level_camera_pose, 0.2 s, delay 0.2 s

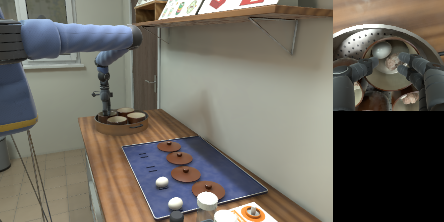R -402 520 1600, 0 100 3, -14 -3 99, 41, tips 0 -33 176, 15 30 178, -15 31 178. Base. Camera 599, 0 29 96, 100 -2 0
R400630650500600503486497599041t500500500i500500500m500500500 B500500500

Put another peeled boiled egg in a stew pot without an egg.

R400628650500600503486497599044t500498500i500502500m500501500
